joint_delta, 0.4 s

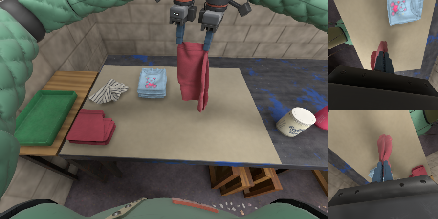R joints 92 47 -76 119 98 -103 8, 657 -161 1242, 0 -1 -100, -91 42 0, 5. L joints 93 23 -78 104 95 -102 -33, 702 -63 1243, 0 0 -100, 91 -42 0, 3. Torso joints 769. Base. Head 0 52. Camera 144 -2 1521, 61 0 -79, 0 -100 0

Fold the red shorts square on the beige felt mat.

R499499499497499500496495 L499499500497499501498503 B444482600
